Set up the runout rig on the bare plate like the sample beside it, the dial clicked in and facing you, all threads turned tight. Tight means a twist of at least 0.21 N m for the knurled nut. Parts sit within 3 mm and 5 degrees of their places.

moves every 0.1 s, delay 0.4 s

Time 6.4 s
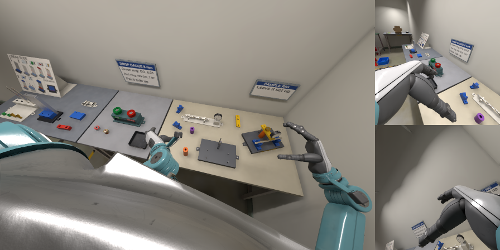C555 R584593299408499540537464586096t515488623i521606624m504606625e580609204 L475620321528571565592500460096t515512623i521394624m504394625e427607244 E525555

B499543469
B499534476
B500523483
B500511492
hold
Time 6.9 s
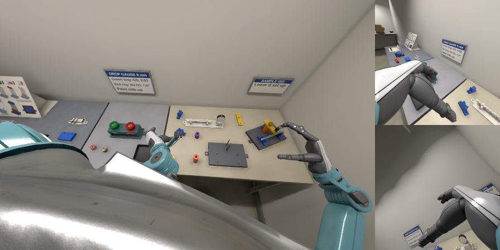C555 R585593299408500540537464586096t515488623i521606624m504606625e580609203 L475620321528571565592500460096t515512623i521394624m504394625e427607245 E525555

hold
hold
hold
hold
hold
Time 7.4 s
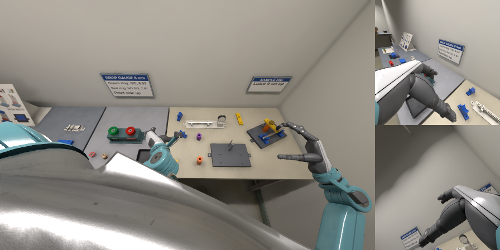C555 R584593299408499540537464586096t515488623i521606624m504606625e576609203 L475620321528571565592500460096t515512623i521394624m504394625e424607247 E525555

hold
hold
L500498502501500500500
L501494507505501500500
L503489512510503500500
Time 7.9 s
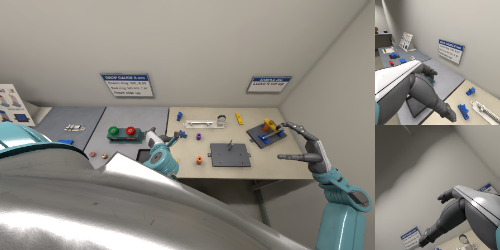C555 R584593299408499540537464586096t515488623i521606624m504606625e577609203 L475620321528571565592500460096t515512623i521394624m504394625e424607246 E525555

L505483517514505501500
L508476522519507501500e494499511
L512469524523509501500e493498512
L516463524527512502500e490497516
L521458521530515503500e488496520
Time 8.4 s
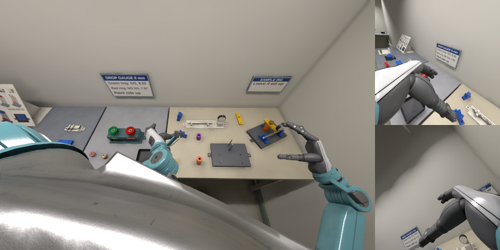C555 R584593299408499540537464586096t515488623i521606624m504606625e577609203 L476616325530564570590504457096t515512623i521394624m504394625e423607248 E525555

L527455516532519505500e486495523
L534455508533523507500e485492525
L541458498533527511500e484490526
L545467488532531515500e483488528
L547481479530533519500e482486529
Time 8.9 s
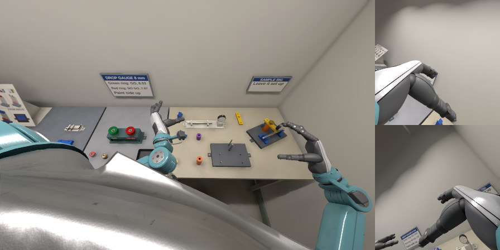C555 R584593299408499540537464586096t515488623i521606624m504606625e577609203 L485596337545529585579531447096t515512623i521394624m504394625e419606256 E525555

L546498474527534524500e483484530
L542515473522534528500e484482530
L535528478515532530500e487481530
L527534487507529529500e492482531
L519534498499525528500e496483531
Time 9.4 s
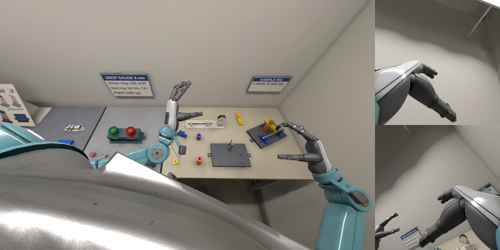C555 R584593299408499540537464586096t515488623i521606624m504606625e577609203 L510578331582503558534578448096t515512623i521394624m504394625e411601270 E525555

L511531508492519527500e499484530
L504527515487513526500e501484528
L497524521485507526500e502483527
L490521526485501526500e502483524
L483519531486495526500e501483522
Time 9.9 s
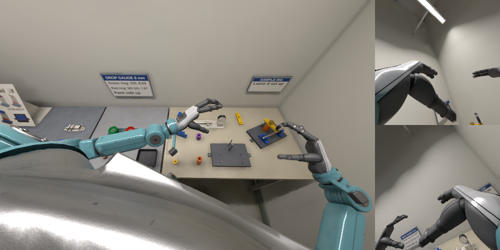C555 R584593299408499540537464586096t515488623i521606624m504606625e577609203 L525595322589543513465585461096t515512623i521394624m504394625e405592285 E525555

L477514533486491525500e501484520
L474509535487488523500e501484518
L471505535489485521500e501484515
L470501533491483519500e500485513
L470498530493482516500e500486512
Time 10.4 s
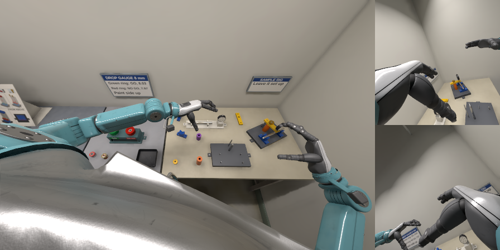C555 R584594299408499540537464586096t515488623i521606624m504606625e577609203 L519608335560579492431547444096t515512623i521394624m504394625e406583299 E525555

L471495527494483513500e499487510
L474494524495484511500e500489508
L477493520497485509500e500490507
L481493515498488507500
L486495511499491505500
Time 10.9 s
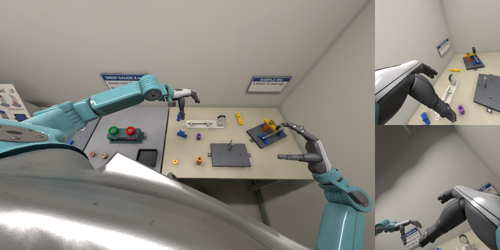C555 R584593299408499540537464586096t515488623i521606624m504606625e577609203 L503610352533594489442512420096t515512623i521394624m504394625e406575307 E525555

L491496507499494503500
L496498503499497502500
L499499501
hold
hold
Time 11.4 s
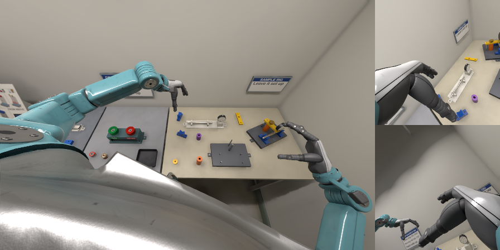C555 R584593299408499540537464586096t515488623i521606624m504606625e577609203 L492607361523597491460501408096t515512623i521394624m504394625e406570310 E525555

R501495501500499498500 L500494500t500495501i500505501m500505500
R502491501500499495500 L500489500t500490501i500510501m500511500
R503490502501498489500 L501496500t500489501i500512501m500512500
R503491503501496484500 L501506500t500487500i500512500m500512500
R503490503501495482500 L500509500t500488500i500511500m500512500
R503491503501495481500 L500506500t500488500i500511500m500512500
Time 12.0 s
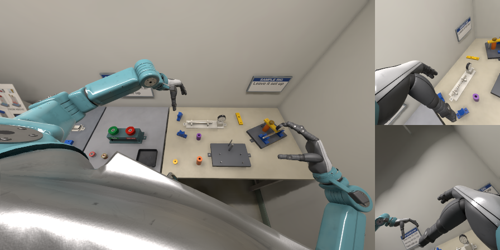C555 R585593299408500539537464586096t515488623i521606624m504606625e577609204 L492605361522597490462500408096t515511623i521396625m504395625e406569311 E525555

R503491503501495481500 Lt500487500i500511500m500512500
R503491503501495481500 L500501500t500489500i500511500m500512500
R504491503501495481500 Lt500501500i500501500m500501500
R503492503501495481500 Lt500496499i500504499m500502499
R503491503501496481500 Lt499500500i500503500m500503500
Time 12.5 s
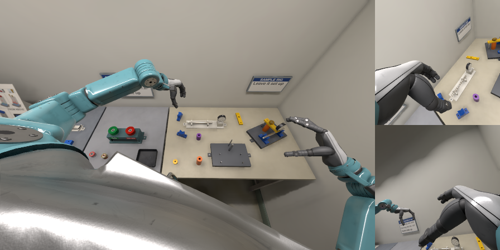C555 R586589300409525533519454587096t515488623i521606624m504606625e588605206 L492606361522597491462500408061t515491624i521415626m504415625e406570311 E525555

R502491503501496481500 Lt500496500i500505500
R503492503501495481500 Lt500499500i500499500m500501500
R502492503501495481500 Lt501492499i500504499m500502499
R502492503502495481500 Lt500498500i500501500m500501500
R502492503502495481500 Lt500497500i500502500
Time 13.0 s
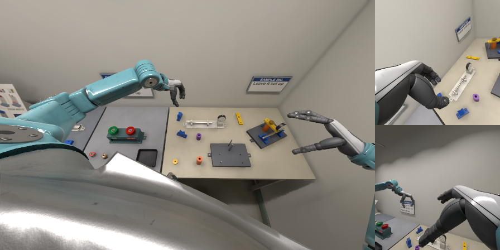C555 R588585301421555526494451587096t515488623i521606624m504606625e599598210 L492607361522597491462500408043t515483624i521425625m504424625e406570311 E525555

R502493503501495481500 Lt500492499i500506499m500504500
R502493503501496481500 Lt500501500i500499500m500501500
R502493503501496481500
R502492503501495481500 Lt500504501
R502493503501495482500 Lm500499500
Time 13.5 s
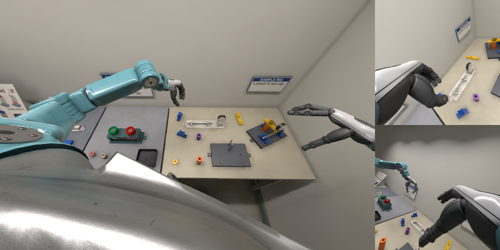C555 R590582303443579522469455584096t515488623i521606624m504606625e608591215 L492607361522597491462500408036t515478624i521428625m504427625e406570311 E525555

R502493503501495482500
R501494502501495481500
R501494502501495481500
R502495503501495481500
R502495503501495481500
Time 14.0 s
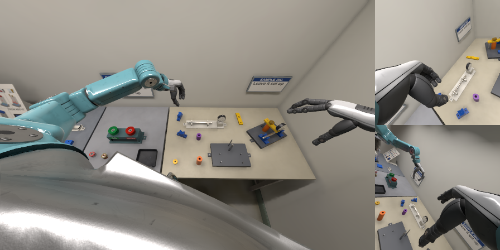C555 R592579304471594519449468580096t515488623i521606624m504606625e615583220 L492607361522597491462500408036t515478624i521428625m504428625e406570311 E525555

R502495503502495481500
R502496503502496483500
R502499502501497489500
R503503502500499494500
R503504502
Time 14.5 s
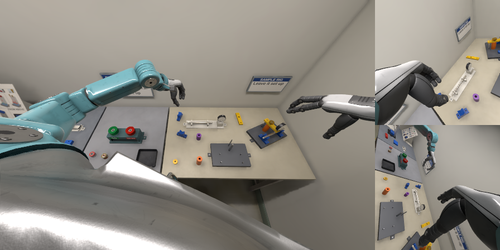C555 R595576306504598520434488574096t515488623i521606624m504606625e619575225 L492607361522597491462500408036t515478625i521427625m504428625e406570311 E525555

R502503501500500499500
R500502500500499499500
R500501500
hold
hold
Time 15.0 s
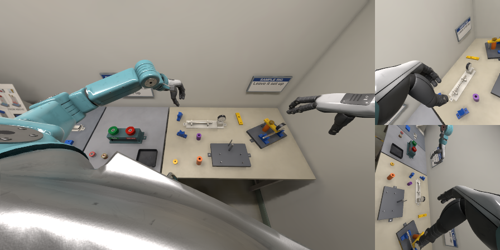C555 R597576307521595522429499571096t515488623i521606624m504606625e620572227 L492607361522597491462500408036t515478625i521427625m504428625e406570311 E525555

R500501500 L500501500
R500504500e500504500 L500504500e500505499
R500509500e502508499 L500509500e501512499
R500514501e503511499 L500514500e501518499
R500518501e504515499 L500518500e501522499
R500522500e503519498 L500522500e501525499
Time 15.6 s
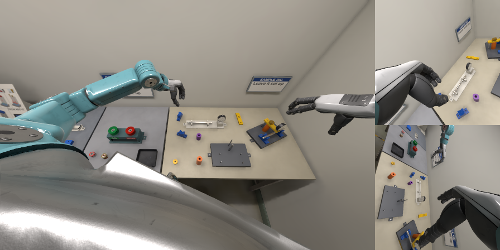C555 R597577307522595522429500570096t515488623i521606624m504606625e620572227 L492607361522597491462500408036t515478625i521427625m504428625e406570311 E525555

R500526500e503521497 L500526500e501526499
R500527500e503521497 L500526500e501526499
R500524500e503520499 L501524500e500525500
R500522500e503520500 L501522500e500524500
R500522500e503520500 L500522501e500524500
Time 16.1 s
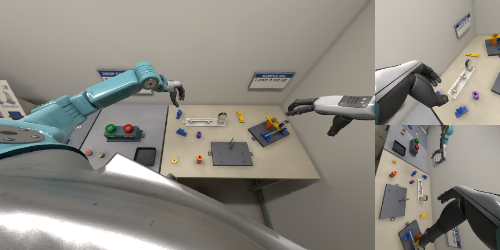C555 R596578306522595522429500570096t515488623i521606624m504606625e621571225 L491608360522597491462500408036t515478625i521427625m504428625e406571309 E525555

R500522500e503521500 L500522500e500524500
R500522500e503521500 L500523500e500524501
R500521500e503520501 L500521500e500523501
R500522500e503520501 L500521500e500523501
R500522500e503521501 L500522500e500523501
